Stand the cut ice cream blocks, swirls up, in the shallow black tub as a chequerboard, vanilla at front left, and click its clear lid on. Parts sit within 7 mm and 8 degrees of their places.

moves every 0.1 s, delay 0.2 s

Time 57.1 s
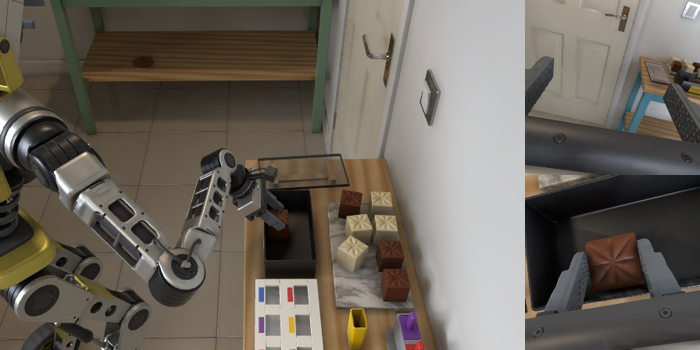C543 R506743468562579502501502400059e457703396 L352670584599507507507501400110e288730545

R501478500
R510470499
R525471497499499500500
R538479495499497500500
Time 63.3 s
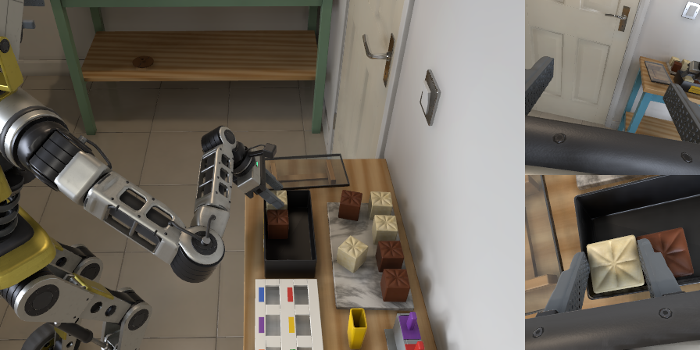C543 R506738480563578500501500400049e465702408 L352670584599507507507501400110e288729545

R501498500
R508487501
R517477501500501500504
R532479501500505499500
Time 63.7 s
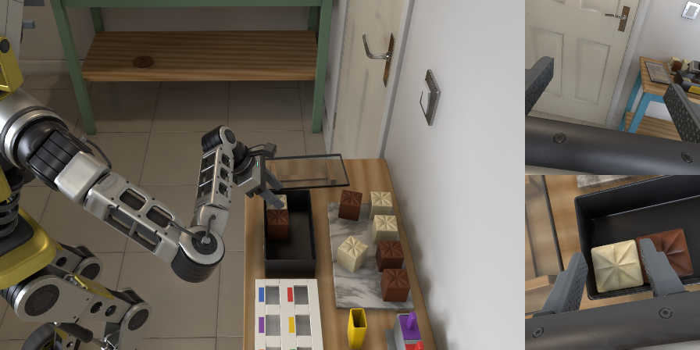C543 R508736480563578501501500400053e466701409 L352670583599507507507501400110e288729545

R544488501500509499500
R550495501500511500500
R551498501500510500500
R550500501500510499500e510493528
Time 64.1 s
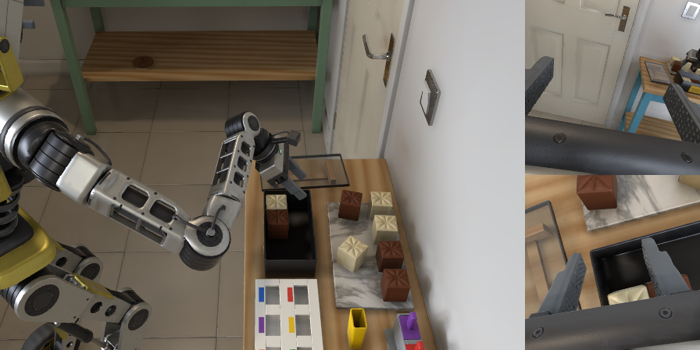C543 R525730481563578493490500401057e469701417 L352670584599507507507501400110e288729545

R548502501500510499500e511487528
R540502501500507499500e509487523
R528503501500503499500
R515502501
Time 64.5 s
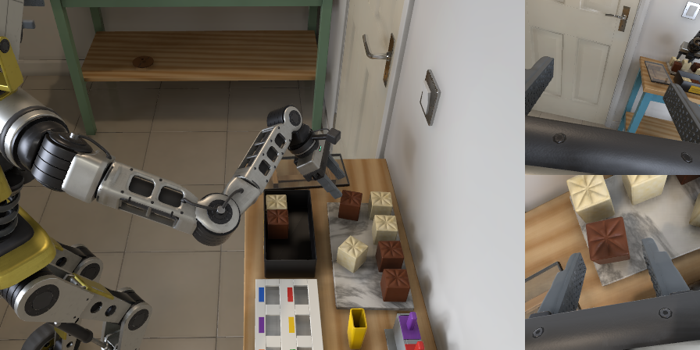C543 R546730481561578485476499403057e473697429 L352670584599507507507501400110e288730545

hold
hold
hold
R503510499e500499499
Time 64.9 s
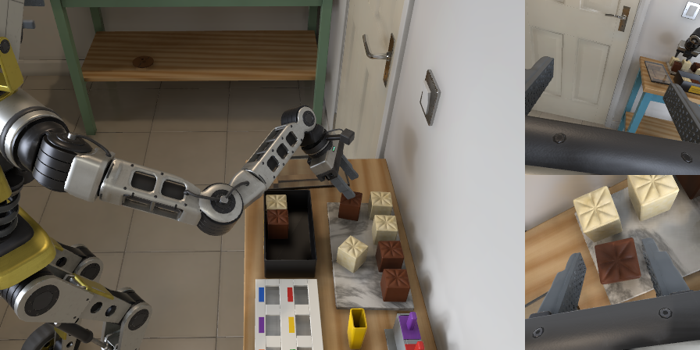C543 R549730481562577484476500403057e474697431 L352670584599507507507501400110e288730545

R505519498500499499500e500499497
R505521499e499501498
R503517499500500500497
R501511500
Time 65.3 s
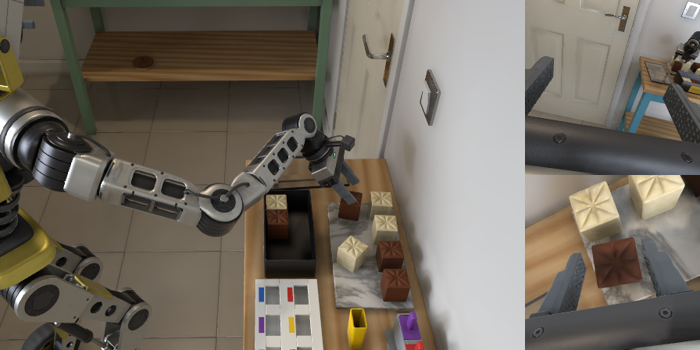C543 R551737480563577485476500403057e474697431 L352670583599507507507501400110e288729545

R500505500500500500497
R499501500500500500497
R500500500500500500497
R500500500500500500497
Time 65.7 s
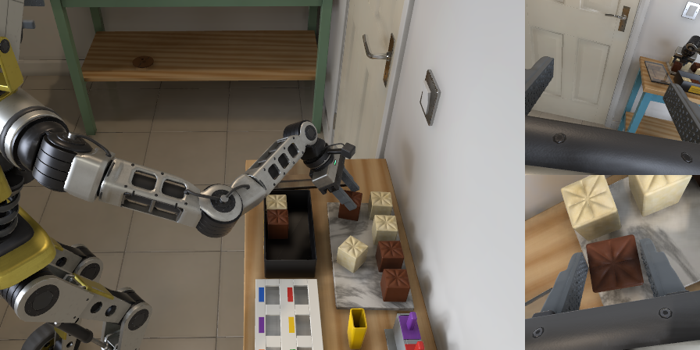C543 R551740480562577485476500403051e473698431 L352670583599507507507501400110e288729545

R500500500500500500497
R500500500500500500497
R500500500500500500497
R500500500500500500497
R500500500500500500497
hold
R500497500
R500485500
R498470498
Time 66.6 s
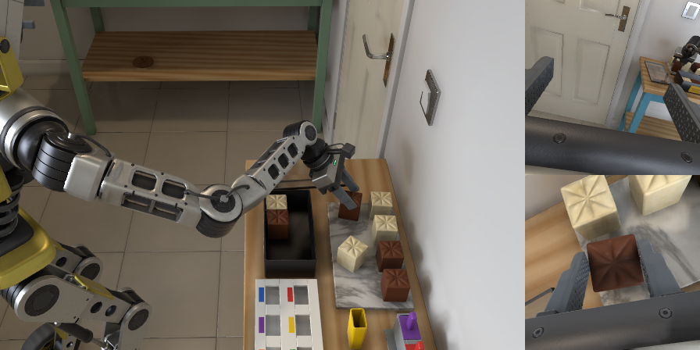C543 R551740480562577484476500403049e473698431 L352670584599507507507501400110e288729545

R491462493501499500500
R484462486500498500500
R476471478500494500500
R468483473500491500500
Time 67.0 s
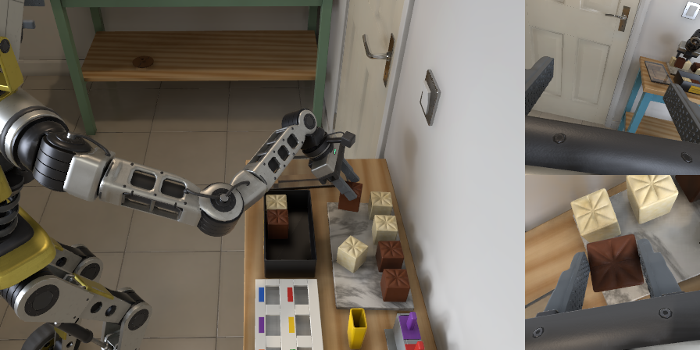C543 R548727478562577486477500403049e474693425 L352670584599507507507501400110e288729545

R464493469500490500500
R464499469500490500500
R464504470500491500500
R465506471500491501500
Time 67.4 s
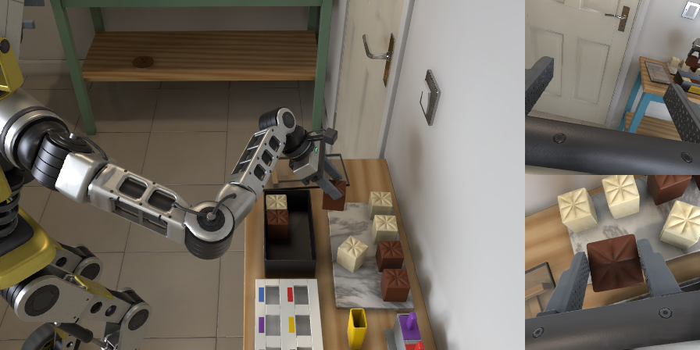C543 R535720467564576494490500400049e468684402 L352670583599507507507501400110e288729545

R471508477500494501500
R480509484500497501500
R490507492
R497502497
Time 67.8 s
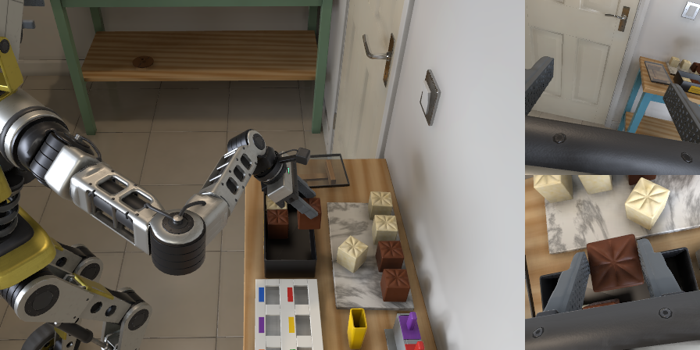C543 R521723456565576501501500400049e459668388 L352670583599507507507501400110e288729545

hold
hold
R500515500500501500500
R499529500500502500500
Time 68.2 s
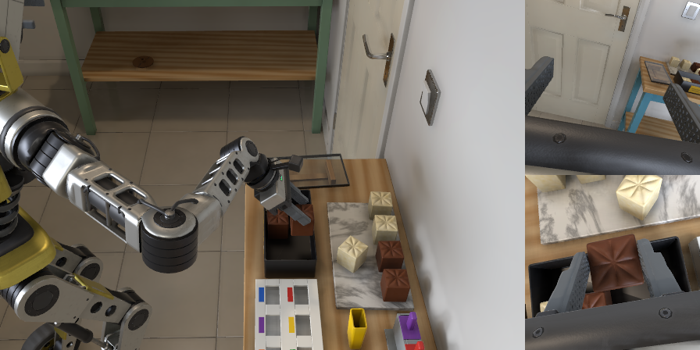C543 R519724454564577501501500400049e459667388 L352670584599507507507501400110e288729545

R499535500
R500532500
R500525500
R499517500
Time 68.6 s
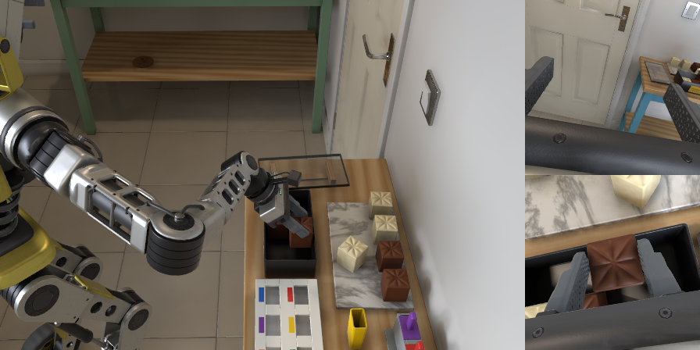C543 R519738454564577500500500400049e461672390 L352670584599507507507501400110e288729545

R499508500
R500502500
hold
hold
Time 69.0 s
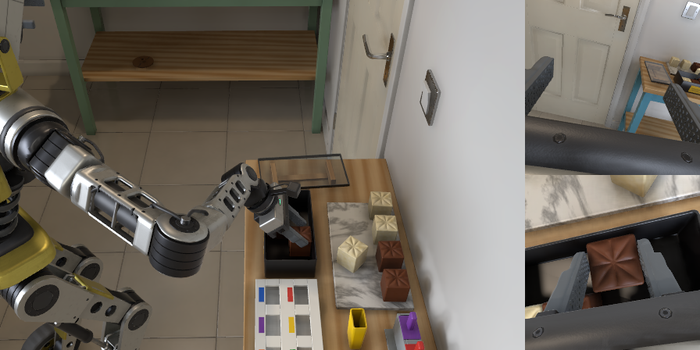C543 R519742454564577500500500400049e461674391 L352670584599507507507501400110e288729545

R500500500500500501504
hold
hold
hold
R502491500
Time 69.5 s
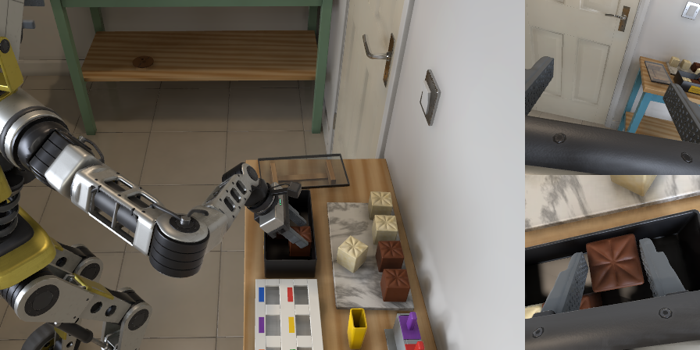C543 R519742454564577500500500400053e461674391 L352670584599507507507501400110e288729545

R504474499
R508469497500503500504
R515477494500509500500
R519487492500515500500
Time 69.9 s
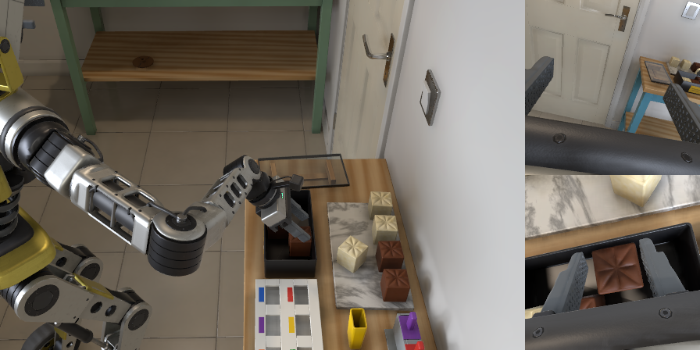C543 R521733454564577499498500400056e461672390 L352670583599507507507501400110e288729545

R519493492500518501500
R519497491500519501500
R521498490500519500500
R522499490500519500500
